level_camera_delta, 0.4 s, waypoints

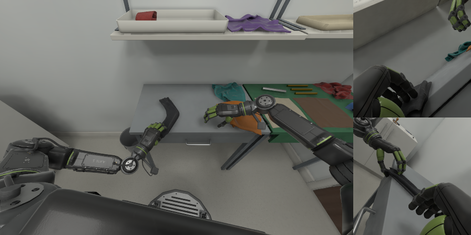R 183 470 359, -37 93 7, -91 -37 16, 62, tips 15 8 124, 21 85 126, 4 85 125, -13 86 121, -28 88 109. L -74 531 340, 37 62 69, -30 78 -55, 35, tips 15 -23 124, 21 -73 125, 4 -74 125, -13 -71 122, -28 -74 109. Base. Head 10 50. Camera 1302, 0 77 64, 100 0 0

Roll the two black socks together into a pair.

R500500500500500500501t500500500i500500500m500500500r500500500l500500500 L499497499498500502490t500496501i500506500m500507500r500505500l500505500 B500500500
